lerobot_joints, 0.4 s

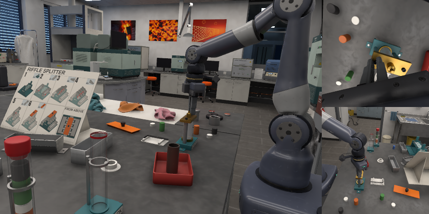R joints 10 13 99 0 68 130, 409 -64 131, 1 -1 -100, -64 77 -1, 8. Torso joints 490. Base. Camera 126 781 341, 44 -87 -22, -89 -46 5
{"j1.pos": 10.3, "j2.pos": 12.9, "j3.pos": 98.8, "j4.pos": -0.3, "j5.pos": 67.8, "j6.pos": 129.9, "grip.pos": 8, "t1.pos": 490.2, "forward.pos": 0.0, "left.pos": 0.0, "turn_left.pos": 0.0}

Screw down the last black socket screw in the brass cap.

{"j1.pos": 10.3, "j2.pos": 12.8, "j3.pos": 98.8, "j4.pos": -0.3, "j5.pos": 67.9, "j6.pos": 148.3, "grip.pos": 21, "t1.pos": 490.2, "forward.pos": -0.1, "left.pos": 0.0, "turn_left.pos": 0.0}
